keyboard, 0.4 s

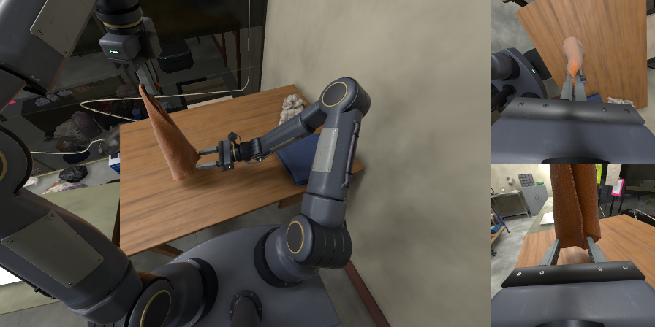R -169 577 386, -98 18 -9, -10 0 100, 52. L -220 262 381, -5 100 1, 13 0 99, 3. Base. Head -17 57. Camera 1504, 0 84 54, 100 0 0

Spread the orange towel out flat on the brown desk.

R> a16 f1 s2 j1 L> x3
